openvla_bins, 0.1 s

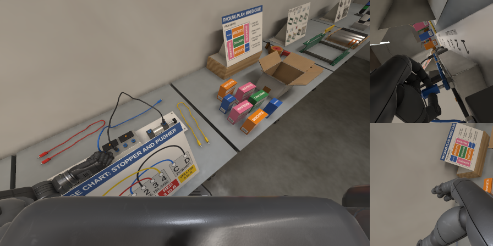R 183 -251 162, -85 -39 34, 51 -53 67, 96, tips 15 -12 123, 21 106 124, 4 106 125, -13 107 122, -28 104 102. L -363 128 569, 2 -66 75, -100 -2 1, 1, tips 18 -34 106, 19 -57 108, 6 -45 63, -10 -43 56, -22 -42 51. Base. Head 0 56. Camera 640, 0 -55 -84

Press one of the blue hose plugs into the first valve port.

128 128 128 128 128 128 255 128 128 128 128 128 128 128 128 128 128 128 128 128 128 128 128 129 130 128 130 127 0 129 126 126 129 129 126 128 128 128 128 128 128 128 128 128 128 128 128 128 128
